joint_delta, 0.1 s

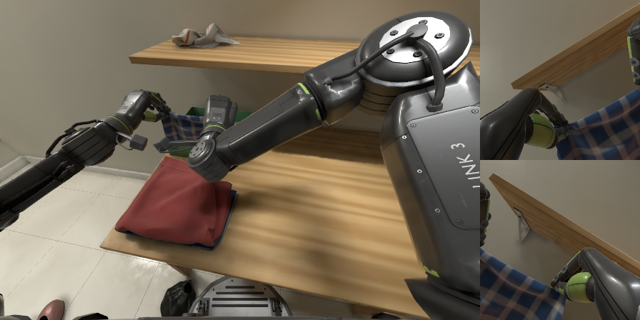R joints 119 -1 -117 109 -153 98 -51, 531 67 227, 81 3 -59, 59 -10 80, 0, tips 12 46 124, 21 47 125, 3 56 126, -12 47 122, -28 49 109. L joints 46 67 -40 123 14 -33 68, 559 231 224, 75 -30 -59, -59 10 -80, 0, tips 14 -36 125, 20 -50 125, 5 -53 124, -12 -47 121, -28 -49 109. Torso joints 264. Base. Head 0 46. Camera 102 2 474, 70 0 -72, 0 -100 0

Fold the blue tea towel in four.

R509496523525530521496500t507528486i497484493m501490495r500501500l500500500 L499542505534535493505500t505469486i500517493m500504498r500500500l500499500 B500500500
